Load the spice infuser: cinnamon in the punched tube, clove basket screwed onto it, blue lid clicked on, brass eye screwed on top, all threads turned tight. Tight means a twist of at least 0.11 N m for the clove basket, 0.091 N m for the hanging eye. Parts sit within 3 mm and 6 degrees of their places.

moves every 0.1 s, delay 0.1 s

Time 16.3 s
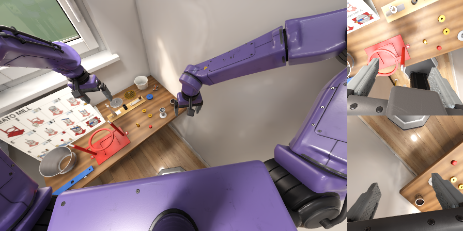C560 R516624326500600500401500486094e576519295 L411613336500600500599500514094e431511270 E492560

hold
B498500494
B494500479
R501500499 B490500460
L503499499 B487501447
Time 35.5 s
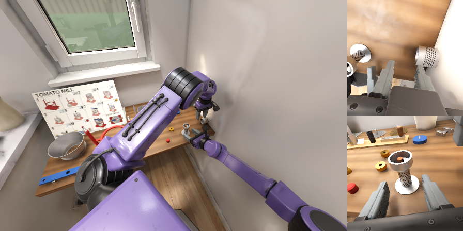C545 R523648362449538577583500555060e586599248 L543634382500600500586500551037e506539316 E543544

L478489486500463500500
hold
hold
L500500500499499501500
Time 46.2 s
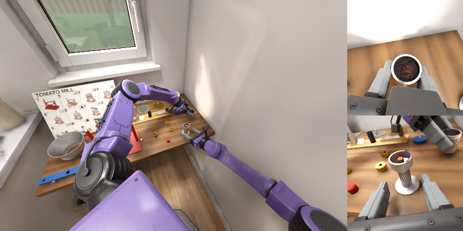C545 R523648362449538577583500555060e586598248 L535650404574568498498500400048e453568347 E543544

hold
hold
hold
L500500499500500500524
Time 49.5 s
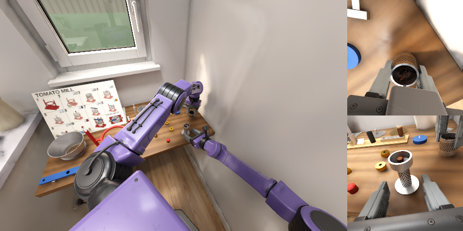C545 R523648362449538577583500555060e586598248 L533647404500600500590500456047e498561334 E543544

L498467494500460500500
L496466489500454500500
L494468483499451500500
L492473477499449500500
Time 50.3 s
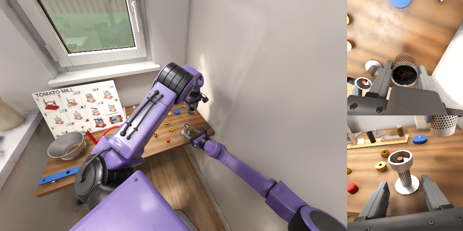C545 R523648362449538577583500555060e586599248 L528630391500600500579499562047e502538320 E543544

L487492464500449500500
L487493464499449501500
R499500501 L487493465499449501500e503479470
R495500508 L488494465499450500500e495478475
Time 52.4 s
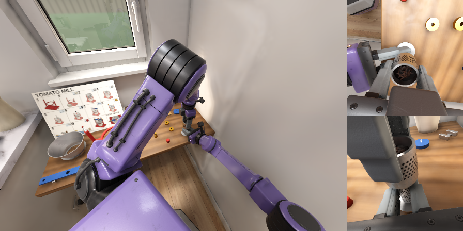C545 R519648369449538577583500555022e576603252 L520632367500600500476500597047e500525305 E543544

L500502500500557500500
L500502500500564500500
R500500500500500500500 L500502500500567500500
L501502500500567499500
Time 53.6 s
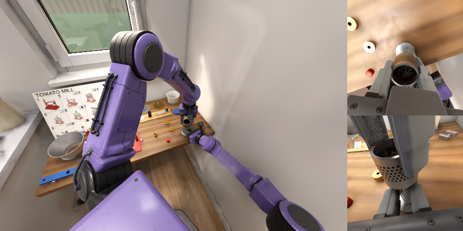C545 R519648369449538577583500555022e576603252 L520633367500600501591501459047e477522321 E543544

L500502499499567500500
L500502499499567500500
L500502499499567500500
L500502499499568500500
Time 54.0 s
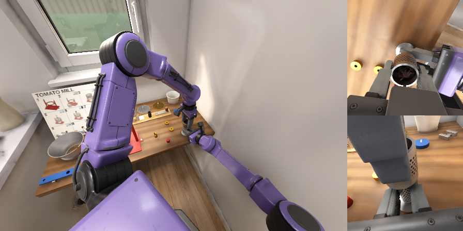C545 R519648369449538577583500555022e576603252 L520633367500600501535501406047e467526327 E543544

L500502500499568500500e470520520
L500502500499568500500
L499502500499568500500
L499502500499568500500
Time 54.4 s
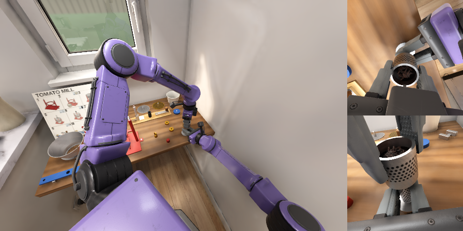C545 R519648369449538577583500555022e576602252 L520633367500600500449500414047e458532333 E543544

L499502500500568500500
L500502500500568500500e479524514
L500502500500568500500
L500502500500567500500
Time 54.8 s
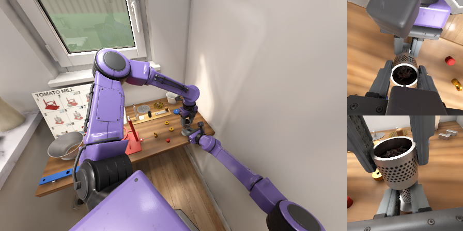C545 R519648369449538577583500555022e576603252 L520633367500600500405500467047e451539338 E543544

L500502500500567500500
L500502500500568500500e487523509
L500502500500568500500
L499502501500568500500
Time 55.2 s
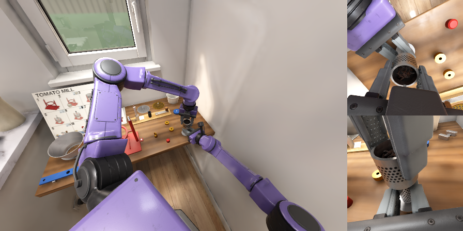C545 R519648369449537577583500555022e576603252 L520633367500600500415500553047e446546341 E543544

L499502501500566500500
L500502501500559500500
L500502500500548500500
L500502500500531500500
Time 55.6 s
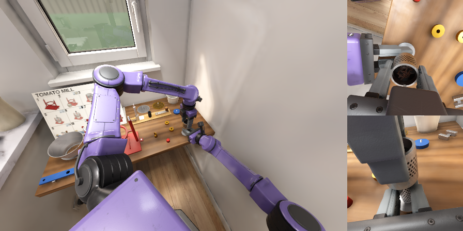C545 R519648369449538577583500555022e576603252 L520633367500600500464500593047e444551342 E543544

Le498507502
hold
hold
hold
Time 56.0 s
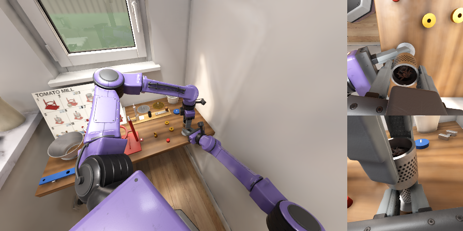C545 R519648369449538577583500555022e576603252 L520633367500600500483500599047e443553343 E543544

L500502500500500500515
hold
hold
hold
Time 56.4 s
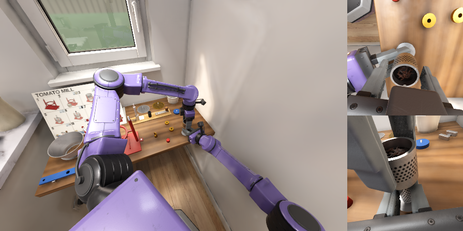C545 R518648369449537577583500555022e576603252 L520633367500600500483500599062e443553343 E543544

L500499500500498500500
L500499500500487500500
L500499500500473500500
L500500500500456500500
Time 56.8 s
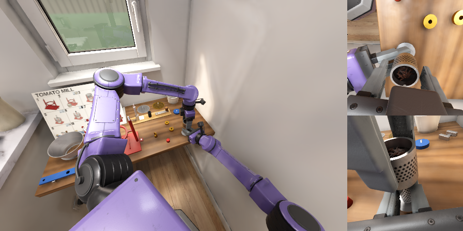C545 R519648369449537577583500555022e576603252 L520633367500600500470500595062e444552342 E543544

L500500500500444500500
L500500500500436500500e508485496
L501499500500434500500
L501500500500433500500
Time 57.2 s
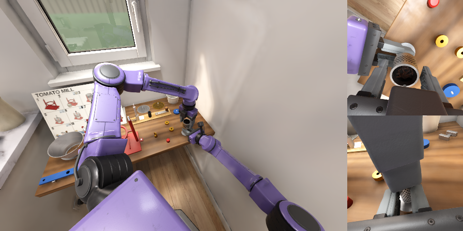C545 R519648369449537577583500555022e576603252 L520634367500600500411500545062e446547341 E543544

L500500500500433500500
L500500500500433501500e513481492
L500499499500433500500
L500500500500433500500
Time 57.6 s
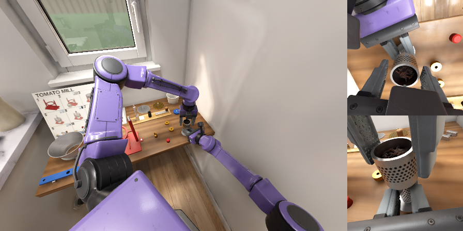C545 R518648369449537577583500555022e576603252 L520634367500600500403500477062e451540338 E543544

L500499500500433500500
L500500500500433500500
L500500500500433500500e521480487
L500500500500433500500
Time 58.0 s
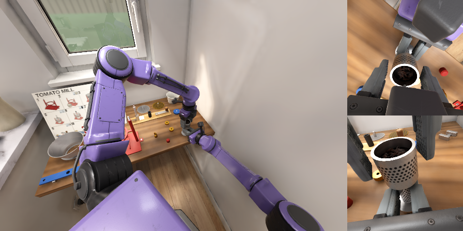C545 R518648369449537577583500555022e576603252 L520634367500600500448500414062e458533334 E543544

L500500500500434500500
L500499500500434500500
L500499500500434500500
L500500500499433500500
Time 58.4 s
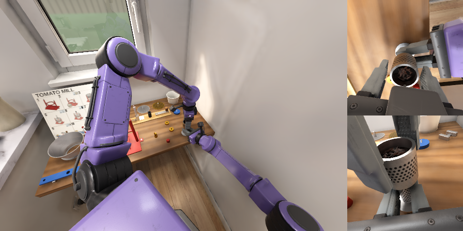C545 R518648369449537577583500555022e576603252 L520634367500600500524500403062e466527328 E543544

L500500500500433500500
L500500500500433500500e526491483
L500499500500434500500
L500500500500434500500
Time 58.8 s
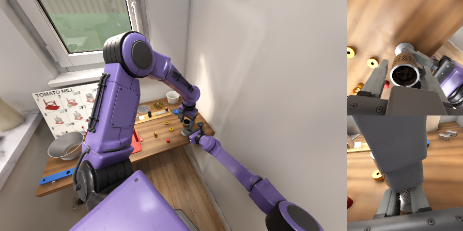C545 R518648369449537577583500555022e576603252 L520634367500600500586500450062e476523322 E543544

L500500500500433500500
L500500500500433500500
L500500500500433500500
L500500500500434500500
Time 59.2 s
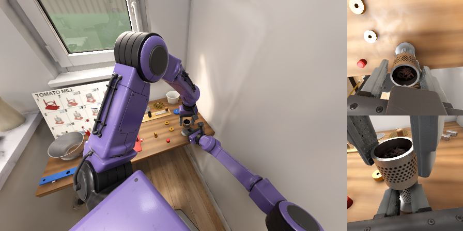C545 R518648369449537577583500555022e576603252 L520634367500600500596500527062e486522315 E543544

L500500500500434500500
L500500500500434500500
L500500500500433500500
L500500500500433500500
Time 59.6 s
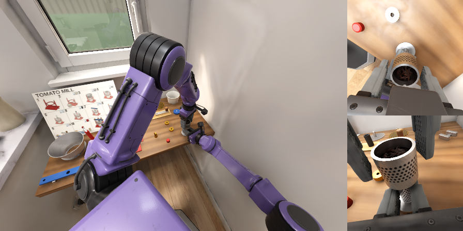C545 R518648369449537577583500555022e576603252 L520634367500600500549500587062e494523310 E543544

L500500500500435500500
L500500500500442500500
L500500500500453500500
L500500500500470500500
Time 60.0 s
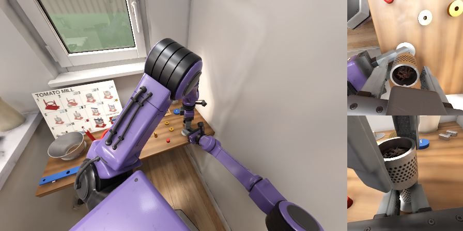C545 R518648369449537577583500555022e576603252 L520634367500600500480500598062e501525305 E543544

hold
hold
hold
hold
L500500499500500500476
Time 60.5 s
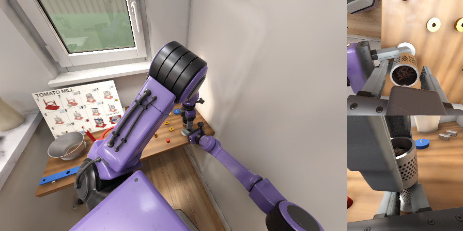C545 R519648369449537577583500555022e576603252 L520634367500600500468500595062e502526305 E543544

hold
hold
hold
L500500500500507500500
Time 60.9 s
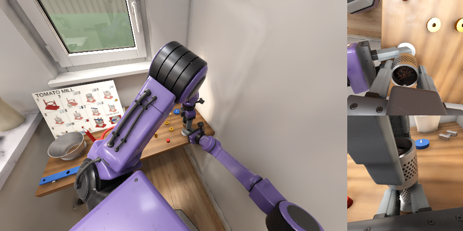C545 R519648369449537577583500555022e576603252 L520634367500600500468500595047e502526304 E543544

L500500500500520500500
L500500500500537500500
L500500500500551500500
L500500500500561500500
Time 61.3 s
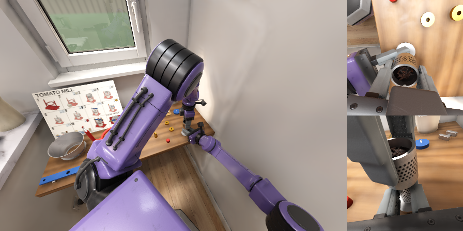C545 R519648369449537577583500555022e576603252 L520634367500600500512500599047e499524307 E543544

L500500500500565500500
L500500500500566500500
L500500500500567499500
L500500500500567499500
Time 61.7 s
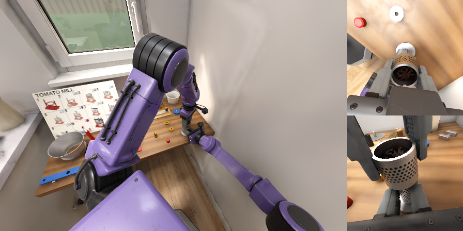C545 R519648369449537577583500555022e576603252 L520634367499600500572500569047e492522311 E543544

L500500500500567499500e470498519
L500500500499567500500
L501500500499567500500
L500500500499567500500
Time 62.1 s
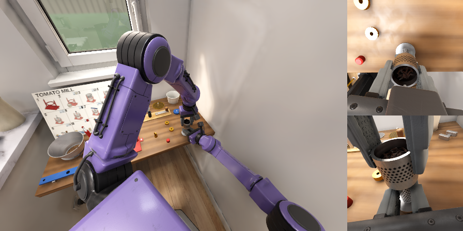C545 R519648369449538577583500555022e576603252 L520634367499600500599501487047e483522317 E543544

L500500499499566499500
L500500499499566499500
L500500499499566499500
L500500499499567500500e468512521
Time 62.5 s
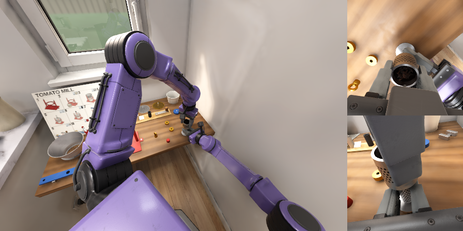C545 R519648369449538577583500555022e576603252 L520634367500600501568501427047e473524324 E543544

L500500500499567500500
L500500500499567500500
L500500500499567500500
L500500499499566500500
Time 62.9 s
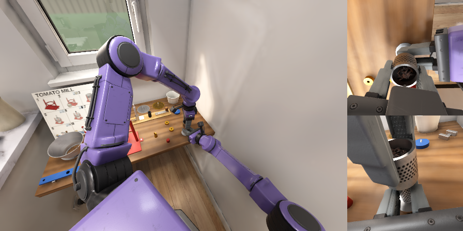C545 R519648369449538577583500555022e576603252 L520634367500600501485501401047e463529330 E543544

L500500499499566500500
L500500499499566500500e474522516
L500500499499567500500
L500500499499567500500
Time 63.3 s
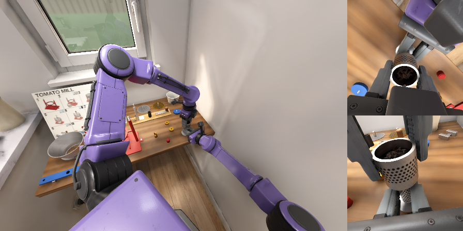C545 R519648369449538577583500555022e576603252 L520634367500600500425500434047e455535336 E543544

L500500500499567500500
L500500500500567500500
L500500500500567500500e484522510
L500500499500567500500
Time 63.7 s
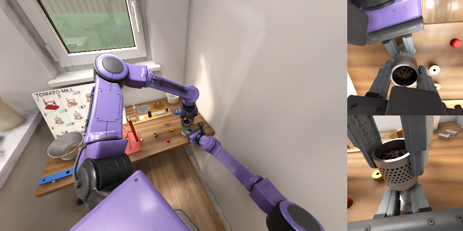C545 R519648369449537577583500555022e576603252 L520634367500600500400500507047e449543339 E543544

L500500500500567501500
L500500500500567500500
L500500500500567500500e490519506
L500500500500562500500
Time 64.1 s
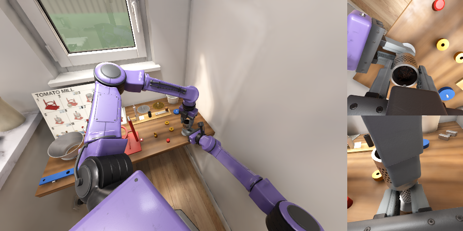C545 R519648369449537577584500555022e576603252 L520634367500600500435500576047e445549342 E543544

L500500500500553500500
L500500500500539500500
L500500499500522500500
L500500499500510500500
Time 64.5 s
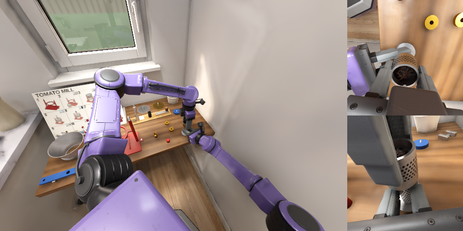C545 R519648370450537578584500554022e576603252 L520634367500600500480500598047e444553343 E543544

hold
hold
hold
L500500499500501500531
hold
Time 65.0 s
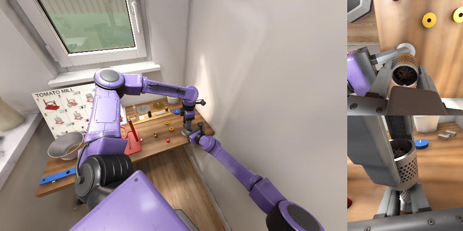C545 R519648369449537578584500555022e576603252 L520634367500600500483500598047e444553343 E543544

hold
L500499500500500500500
L500493501500494500500
L500481501500483500500
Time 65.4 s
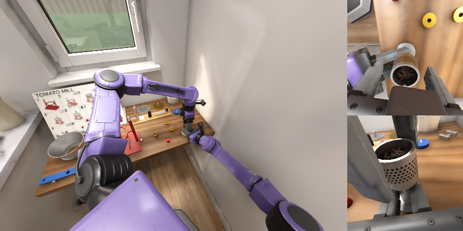C545 R519648369449537577583500555022e576603252 L520634367500600500483500599078e444553343 E543544

L498469506500470500500
L496462515500459500500e499483493
L493465528500452500500e502484494
L490475540500449501500e507488496
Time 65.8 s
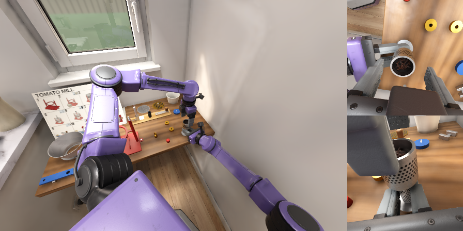C545 R519648369449537577583500555022e576603252 L519624370501600500449500586078e443548341 E543544

L487486548500448501500
L486494552500447500500
L486498553500448500500
L486500553500448500500
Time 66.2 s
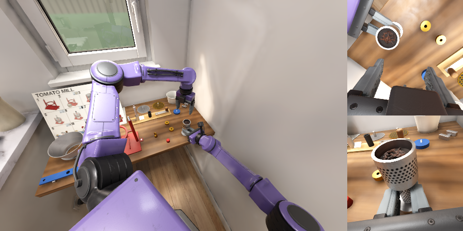C545 R518648369449537577583500555022e576603252 L515619386500600499408500540078e448545340 E543544

L486500554501448500500
L486501554501447500500
L486506552501448501500
L487516548501448501500
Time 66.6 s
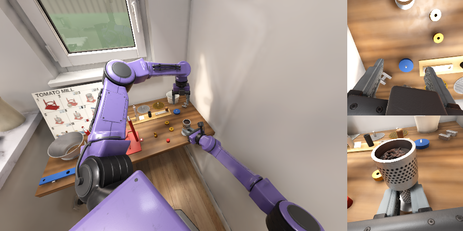C545 R519648369449537577583500555022e576603252 L510619404500600499402500479078e459548342 E543544

L490529539501448500500
L494541526501448500500
L496548514501449500500
L498549505500453500500
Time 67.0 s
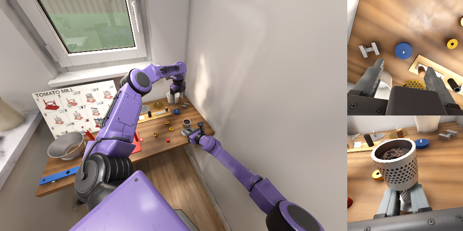C545 R519648369449538577583500555022e576603252 L507629417500600500433500426078e468558345 E543544

L499543501500459500500
L500535500500468500500
L500524500501478500500
L500513500501488500500
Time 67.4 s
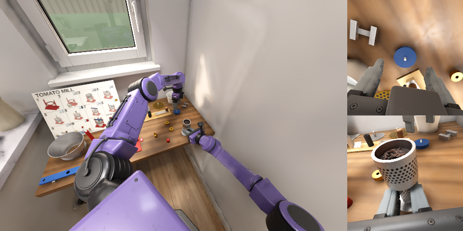C545 R519648369449538577583500555022e576603252 L506643418500600499474500404078e472564346 E543544

hold
hold
hold
L500509499
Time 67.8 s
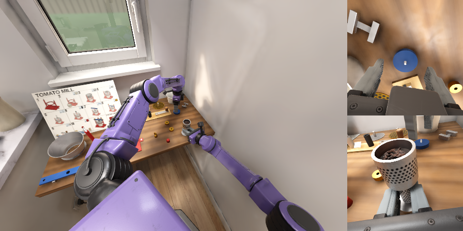C545 R519648369449537577583500555022e576603252 L506646418500600500481500402078e472564346 E543544

L500518499
L499523499
L500521500
L500517500500500500500
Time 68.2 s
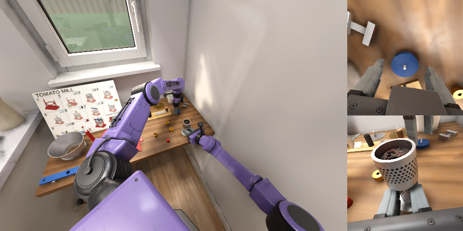C545 R519648369449538577583500555022e576603252 L506653418500600500480500402078e473568346 E543544

L500513500
L500508499
hold
hold
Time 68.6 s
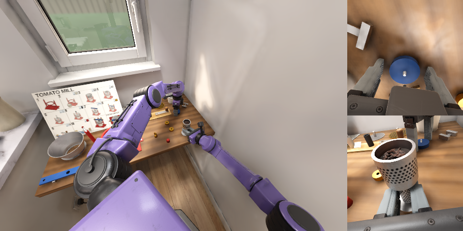C545 R519648369449538577583500555022e576603252 L506656417500600500480500402078e474570346 E543544

hold
L500500500500500500460
L500500500500500500460
L500500500500500500460
L500500500500500500490
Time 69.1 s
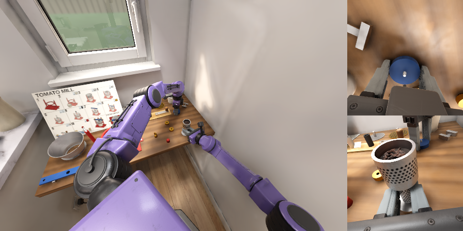C545 R519648369449537577583500555022e576603252 L506656418500600500480500402053e474570346 E543544

L500497500500500500490
L500485500500499500490
L500470499500497500500e491481500
L501454497500495500500
